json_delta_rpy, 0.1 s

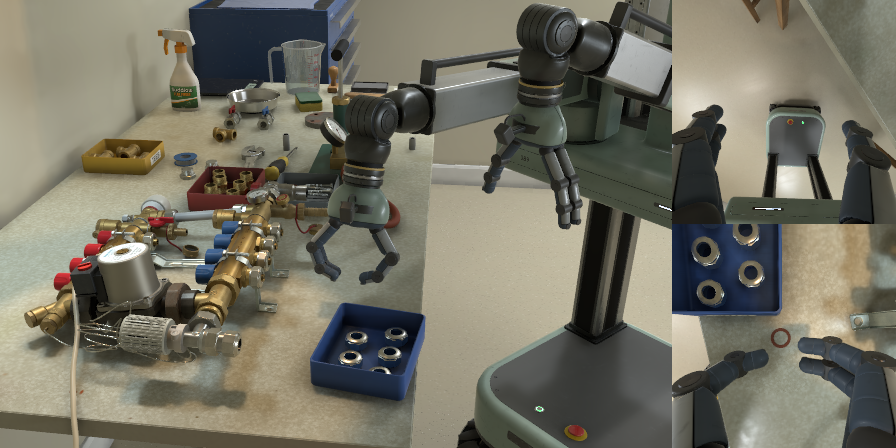R 773 -18 811, 27 12 -96, 63 -77 8, 29, tips 0 -24 129, 12 21 131, -12 23 131. L 546 116 929, 0 0 -100, 0 -100 0, 126, tips 0 75 145, 12 -74 147, -12 -74 147. Camera 1353 737 1361, -54 -73 -43, -80 60 -1

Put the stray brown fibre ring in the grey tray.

{"right": {"position": {"x": 2.8, "y": 3.1, "z": -6.7}, "rotation": {"roll": 0.2, "pitch": 0.0, "yaw": 0.8}, "grip": 0.25}}
